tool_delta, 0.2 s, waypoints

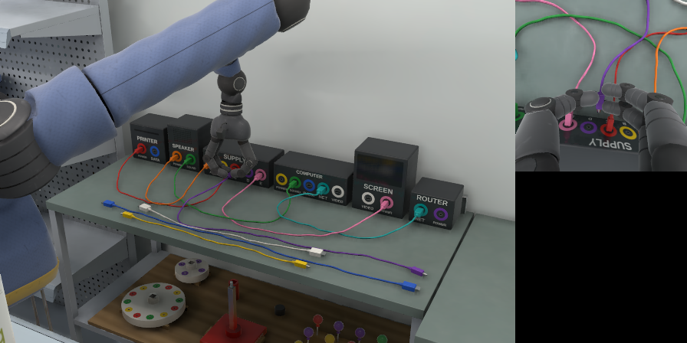R -90 766 1611, -5 99 -10, -92 -1 38, 3, tips 0 -15 159, 15 10 160, -15 12 160. Base. Camera 824, -1 42 91, 100 2 0

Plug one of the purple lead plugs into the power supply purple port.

R493490508500500506497t500522484i500481488m500480487 B500500500
